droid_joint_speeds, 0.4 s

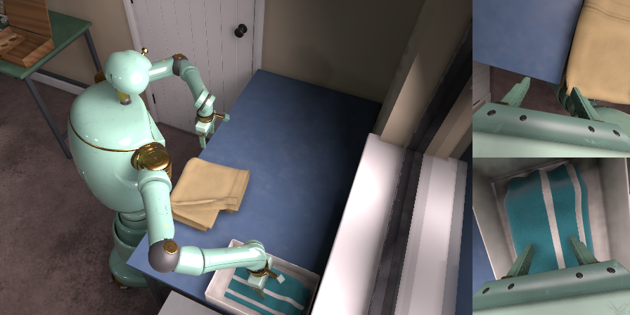R joints 90 112 -109 103 -123 61 -143, 269 -656 44, 16 -22 -96, -81 -59 0, 70. L joints 92 11 -86 111 123 -116 88, 367 -19 150, 0 -1 -100, -76 -65 0, 81. Torso joints 294. Base. Camera -61 -1022 1338, 31 55 -77, 87 -49 0

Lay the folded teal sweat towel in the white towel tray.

[-0.01, -0.05, -0.11, -0.03, 0.00, -0.14, 0.10, 0.37, 0.00, 0.00, 0.00, 0.00, 0.00, 0.00, 0.00, 0.27, 0.000, 0.000, 0.000, 0.000]
